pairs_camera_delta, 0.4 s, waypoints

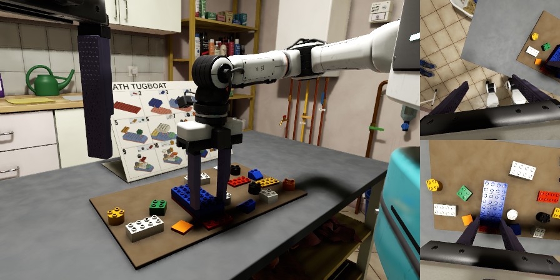R -3 123 573, -3 96 27, 82 -13 55, 57. L -137 23 219, -3 96 26, 32 -24 92, 128. Base. Camera 318, 3 -97 -26

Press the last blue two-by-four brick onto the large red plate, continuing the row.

R: position x=+0 y=+16 z=+4 rotation rx=-0.4 ry=+0.0 rz=+0.0 grip=-10 | L: position x=+0 y=+0 z=+0 | base forward=+0 left=+0 turn_left=+0.0
